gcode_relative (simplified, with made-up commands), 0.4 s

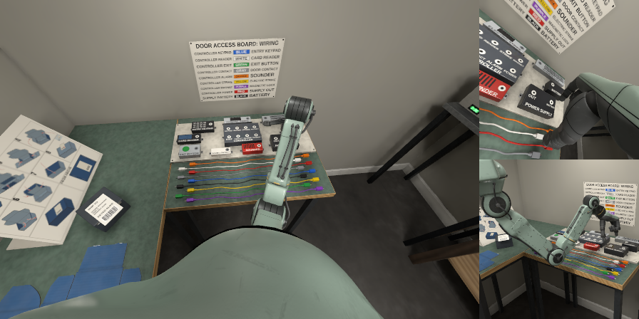R 698 -68 1002, 4 -22 -98, 100 8 2, 59, tips 20 1 149, 19 105 150, 8 52 89, -13 48 80. Base. Head 14 53. Camera 102 18 1568, 58 14 -80, 23 -97 0

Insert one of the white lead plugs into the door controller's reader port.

G91 G1 X-9.8 Y-8.1 Z-29.4 A-14.5 B-1.7 C5.0 S34.9
M100 (thumb) 0.0 13.7 -0.1
M100 (index) 0.2 -14.3 -0.2
